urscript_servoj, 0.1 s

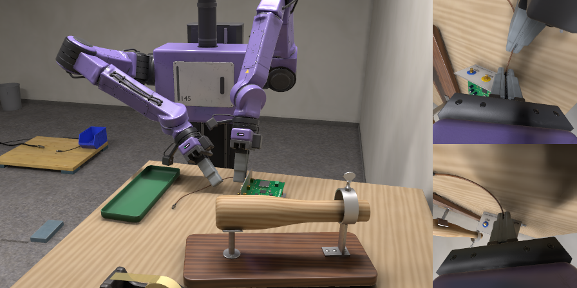R joints 111 20 58 114 34 31 -148, 480 100 29, 43 63 -65, -88 16 -44, 2. L joints 159 -1 13 126 -31 -13 132, 485 163 44, 41 -4 -91, -91 9 -41, 8. Torso joints 621. Camera 1478 274 511, -92 -16 -35, -17 99 -1
servoj([1.9392, 0.3555, 1.0188, 1.9929, 0.5944, 0.5458, -2.5763]) # right
rq_move(250) # right
servoj([2.7811, -0.0171, 0.2333, 2.2013, -0.5359, -0.2293, 2.3038]) # left
rq_move(234) # left
set_torso([0.621])

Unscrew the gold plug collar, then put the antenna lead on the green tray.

servoj([1.9388, 0.3579, 1.0197, 1.9965, 0.5900, 0.5484, -2.5749]) # right
rq_move(248) # right
servoj([2.7885, -0.0131, 0.2387, 2.2041, -0.5311, -0.2392, 2.3067]) # left
rq_move(239) # left
